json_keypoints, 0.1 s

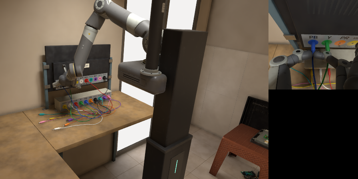R 705 211 179, 79 -1 -61, -2 -100 0, 1, tips 0 -14 156, 30 119 162, 0 10 159, -30 121 160. Base. Camera -624 775 675, 69 -65 -33, -66 -74 8
{"arm": {"points": [610.5, 212.5, 252.5, 705.5, 221.2, 179.1, 705.2, 200.5, 179.1], "thumb": [0.0, -14.2, 156.4], "index": [30.3, 119.0, 161.6], "middle": [0.0, 9.7, 158.5], "ring": [-30.3, 120.8, 160.1]}, "base": [0.0, 0.0, 0.000]}

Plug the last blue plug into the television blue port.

{"arm": {"points": [611.3, 210.6, 253.4, 706.5, 229.4, 179.9, 705.8, 188.3, 179.9], "thumb": [0.0, -24.2, 158.4], "index": [30.3, 124.3, 156.9], "middle": [0.0, 21.7, 160.5], "ring": [-30.3, 124.8, 157.2]}, "base": [0.3, 0.0, 0.000]}
